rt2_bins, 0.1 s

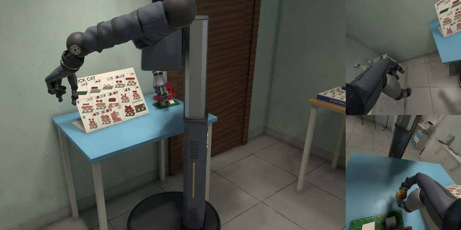R 113 -411 94, -20 -4 -98, -18 98 0, 25, tips 15 27 124, 24 66 125, 6 67 125, -10 42 56, -22 42 51. L 291 449 374, 0 0 -100, -94 34 0, 31, tips 15 -15 124, 15 -78 125, 6 -43 74, -10 -40 66, -21 -40 59. Base. Camera -213 1351 722, 14 -91 -39, -99 -15 -1

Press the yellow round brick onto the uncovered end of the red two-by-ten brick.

0 137 127 131 129 127 142 226 128 128 128 128 128 128 128 128 128 128 128 128 128 128 128 128 128 128 128 128 128 173 128 128 128 128 128 128 128 128 128 128 128 128 128 128 128 128 128 128
